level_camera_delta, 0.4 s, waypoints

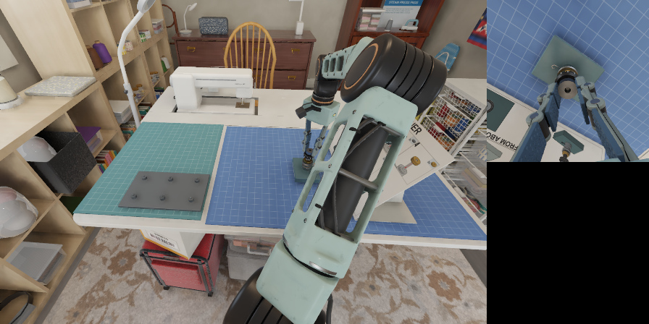R 241 493 633, 1 100 0, -71 1 70, 25. Base. Camera 616, 0 66 75, 100 0 0

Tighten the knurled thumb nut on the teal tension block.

R500499500501513500475 B500500500
